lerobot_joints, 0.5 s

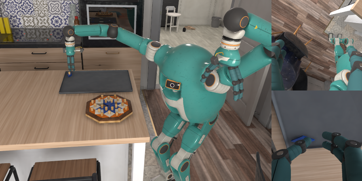R joints 108 96 -79 70 106 -93 -62, 514 -540 79, 2 6 -100, 48 88 6, 22, tips 0 -20 146, 12 19 147, -12 19 147. L joints 46 141 -2 88 140 -109 100, 336 425 321, 0 0 -100, 0 -100 0, 126, tips 0 75 145, 12 -74 147, -12 -74 147. Torso joints 396. Base. Camera 1018 845 702, -52 -70 -48, -81 58 3
{"right_j1.pos": 107.9, "right_j2.pos": 95.9, "right_j3.pos": -79.4, "right_j4.pos": 70.3, "right_j5.pos": 106.2, "right_j6.pos": -93.0, "right_j7.pos": -61.7, "right_grip.pos": 17, "right_thumb_x.pos": 0.0, "right_thumb_y.pos": -19.9, "right_thumb_z.pos": 145.7, "right_index_x.pos": 11.5, "right_index_y.pos": 19.0, "right_index_z.pos": 146.7, "right_middle_x.pos": -11.5, "right_middle_y.pos": 18.8, "right_middle_z.pos": 146.8, "left_j1.pos": 46.4, "left_j2.pos": 141.1, "left_j3.pos": -2.4, "left_j4.pos": 88.4, "left_j5.pos": 139.6, "left_j6.pos": -109.3, "left_j7.pos": 100.1, "left_grip.pos": 100, "left_thumb_x.pos": 0.0, "left_thumb_y.pos": 75.1, "left_thumb_z.pos": 145.4, "left_index_x.pos": 11.5, "left_index_y.pos": -74.1, "left_index_z.pos": 146.5, "left_middle_x.pos": -11.5, "left_middle_y.pos": -74.1, "left_middle_z.pos": 146.5, "t1.pos": 396.2, "forward.pos": 0.0, "left.pos": 0.0, "turn_left.pos": 0.0}

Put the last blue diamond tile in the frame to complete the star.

{"right_j1.pos": 104.9, "right_j2.pos": 93.5, "right_j3.pos": -80.7, "right_j4.pos": 58.0, "right_j5.pos": 106.6, "right_j6.pos": -91.4, "right_j7.pos": -69.6, "right_grip.pos": 17, "right_thumb_x.pos": 0.0, "right_thumb_y.pos": -20.0, "right_thumb_z.pos": 145.7, "right_index_x.pos": 11.5, "right_index_y.pos": 19.4, "right_index_z.pos": 146.7, "right_middle_x.pos": -11.5, "right_middle_y.pos": 18.9, "right_middle_z.pos": 146.8, "left_j1.pos": 46.4, "left_j2.pos": 141.1, "left_j3.pos": -2.4, "left_j4.pos": 88.5, "left_j5.pos": 139.5, "left_j6.pos": -109.3, "left_j7.pos": 100.1, "left_grip.pos": 100, "left_thumb_x.pos": 0.0, "left_thumb_y.pos": 75.1, "left_thumb_z.pos": 145.4, "left_index_x.pos": 11.5, "left_index_y.pos": -74.0, "left_index_z.pos": 146.5, "left_middle_x.pos": -11.5, "left_middle_y.pos": -74.1, "left_middle_z.pos": 146.5, "t1.pos": 396.3, "forward.pos": 0.0, "left.pos": 0.3, "turn_left.pos": 0.0}
